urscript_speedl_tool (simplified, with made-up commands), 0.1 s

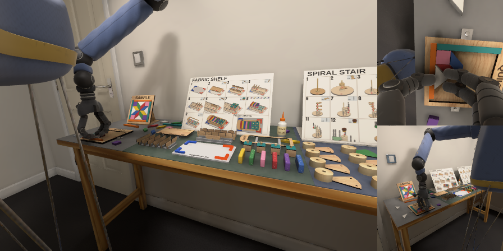R -455 238 766, 0 100 1, 42 -1 91, 13, tips 0 -20 159, 15 16 160, -15 16 160. Camera 254, -1 26 97, 100 5 0

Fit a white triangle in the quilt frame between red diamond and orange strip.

speedl(in_tool([0.003, 0.001, -0.013, 0.01, 0.00, 0.04]), a=5)
rq_move(226)
set_thumb([0.000, -0.012, 0.000])
set_index([0.000, 0.019, 0.000])
set_middle([0.000, 0.019, 0.000])
